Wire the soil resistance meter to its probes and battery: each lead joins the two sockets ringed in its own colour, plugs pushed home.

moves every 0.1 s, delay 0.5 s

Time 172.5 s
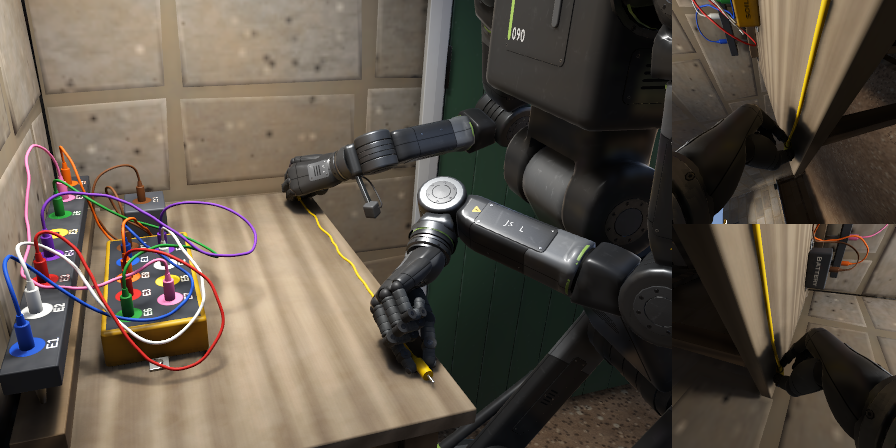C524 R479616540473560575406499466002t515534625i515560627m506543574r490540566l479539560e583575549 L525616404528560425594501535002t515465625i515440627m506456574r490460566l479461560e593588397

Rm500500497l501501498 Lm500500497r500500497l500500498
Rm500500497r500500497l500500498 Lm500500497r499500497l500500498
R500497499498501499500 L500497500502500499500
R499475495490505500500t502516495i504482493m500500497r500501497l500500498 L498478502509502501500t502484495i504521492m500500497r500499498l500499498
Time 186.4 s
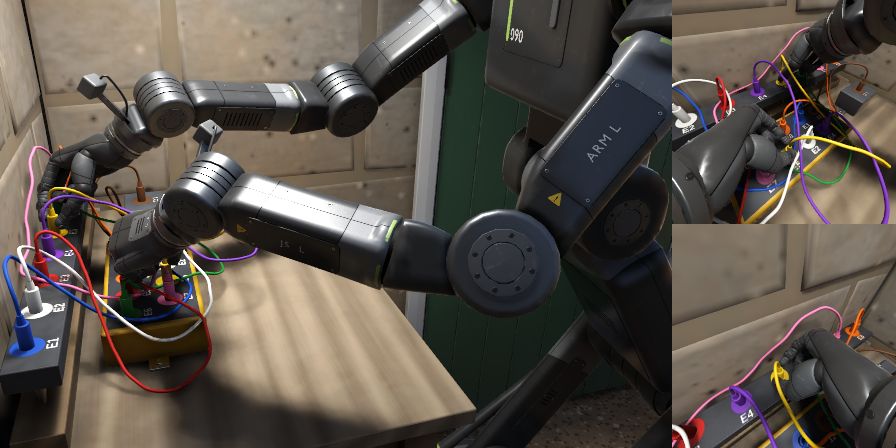C524 R400588444469581450415500553010t515528624i516565625m506543574r491540566l479539560e501557501 L440597431502580560600500497005t517468624i516440625m506456568r490460561l479460555e537568376

R528458540500500512500 L501458475t501499500m500500501r500499501l500500501
R545473534504507509500 L508459477i500501500m500500499r500500498l500500499
R559482521507513503500m500500499 L516459484m500500499r500500498l500500498
R565485513504510495500e519516511 L527462492r500500498
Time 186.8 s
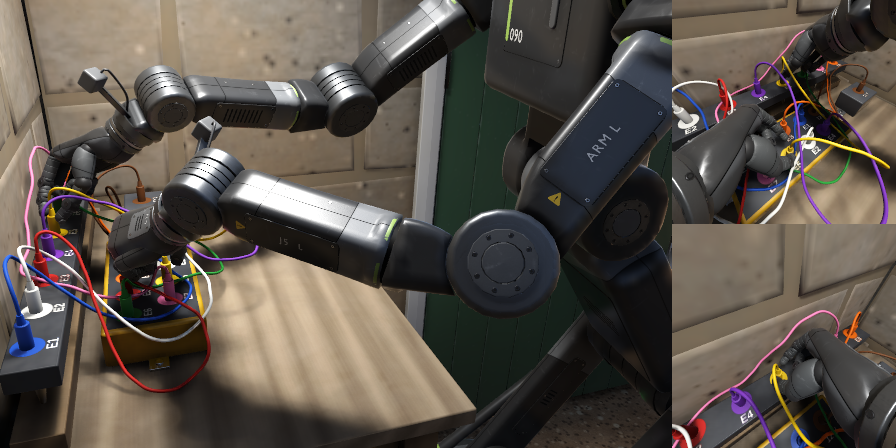C524 R400584446468580450415499553010t515528624i516565625m506543574r490540566l479539560e501557502 L440595430502580560600500498012t514473624i515434625m506457574r490460566l479461560e537567375

R562484515500501490500 L533468497l500500499
R551484521496493490500 L534476503e514501484
R542488523495490492500 L530481507
R531493519496493496500 L523487507
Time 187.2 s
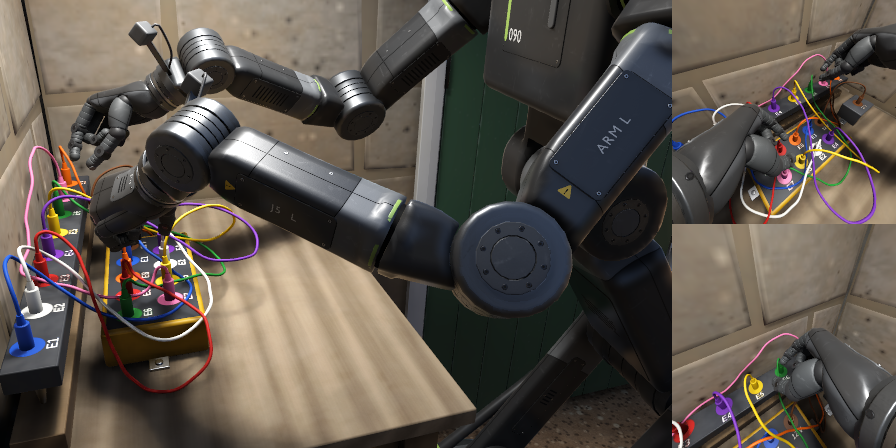C524 R411569459457577453418488556011t515528624i516565625m506544575r490540566l479539560e506563517 L441579422502580560600500498011t515472624i515434626m506457575r490459568l479461561e536563368

R524497512498496498500 L516491506
R515499505 L509495503
hold
L502499500
